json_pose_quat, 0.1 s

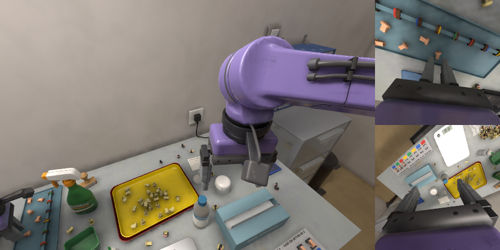R 342 -105 375, 0 0 -100, 0 100 0, 94. L 421 529 42, -1 0 -100, -86 -51 1, 20. Base. Camera 137 -5 668, 80 -6 -60, -7 -100 0
{"right": {"position": [0.342, -0.105, 0.375], "rotation": [0.001, 0.000, 1.000, 0.000], "gripper": 0.094}, "left": {"position": [0.421, 0.529, 0.042], "rotation": [0.003, 0.868, -0.496, -0.002], "gripper": 0.020}, "base": [0.000, 0.000, 0.000]}

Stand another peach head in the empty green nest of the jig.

{"right": {"position": [0.342, -0.106, 0.375]}, "left": {"position": [0.421, 0.529, 0.039], "rotation": [0.001, 0.867, -0.499, -0.001]}}
